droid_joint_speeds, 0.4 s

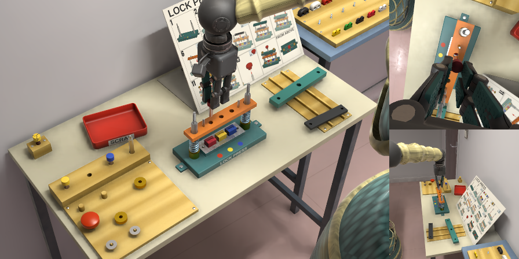R joints 123 41 57 110 110 73 -31, 694 -160 187, 0 0 -100, 100 1 0, 17. Torso joints 576. Base. Camera -96 509 1117, 56 -43 -71, -61 -79 0

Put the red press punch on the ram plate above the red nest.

[-0.03, -0.01, -0.02, 0.01, -0.03, -0.04, 0.01, 0.91, 0.000, 0.000, 0.000, 0.000]
